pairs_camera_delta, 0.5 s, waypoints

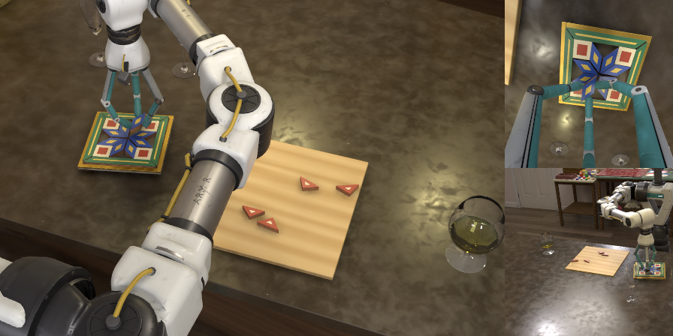R -234 -99 1415, -1 70 72, -90 -32 31, 24, tips 0 -18 200, 17 9 200, -16 9 199. Base. Camera 1820, 0 -70 -72

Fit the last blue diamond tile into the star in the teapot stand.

position x=-9 y=+2 z=+9 rotation rx=+0.3 ry=+0.2 rz=+0.4 grip=-15 thumb thumb_x=+0 thumb_y=+4 thumb_z=-1 index index_x=-3 index_y=-3 index_z=-1 middle middle_x=+3 middle_y=-3 middle_z=-1 | base forward=+0 left=+0 turn_left=+0.0
